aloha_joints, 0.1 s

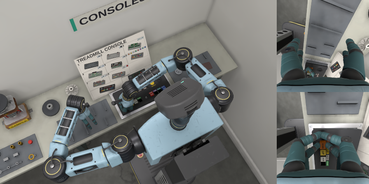R joints 80 2 -103 95 78 -65 95, 347 124 62, 0 21 -98, 100 1 0, 0, tips 18 -8 126, 19 1 122, -19 13 130, -19 -14 130. L joints 69 87 -79 125 -97 83 55, 367 344 130, 0 0 -100, 96 28 0, 112, tips 19 66 131, 19 -66 131, -19 -66 131, -19 66 131. Torso joints 676. Base. Camera -118 263 1435, 34 -17 -92, -45 -89 0
[1.200, 1.514, -1.370, 2.186, -1.689, 1.445, 0.964, 1.00, 0.019, 0.066, 0.131, 0.019, -0.066, 0.131, -0.019, -0.066, 0.131, -0.019, 0.066, 0.131, 1.402, 0.042, -1.805, 1.651, 1.356, -1.139, 1.652, 0.00, 0.018, -0.008, 0.126, 0.019, 0.001, 0.122, -0.019, 0.013, 0.130, -0.019, -0.014, 0.130, 0.676, 0.000, 0.000, 0.000]

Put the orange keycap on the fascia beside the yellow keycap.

[1.200, 1.514, -1.370, 2.186, -1.689, 1.445, 0.965, 1.00, 0.019, 0.066, 0.131, 0.019, -0.066, 0.132, -0.019, -0.066, 0.132, -0.019, 0.065, 0.132, 1.403, 0.051, -1.805, 1.659, 1.356, -1.139, 1.651, 0.00, 0.018, -0.006, 0.126, 0.019, -0.001, 0.122, -0.019, -0.009, 0.119, -0.019, 0.009, 0.119, 0.676, 0.000, 0.000, 0.000]
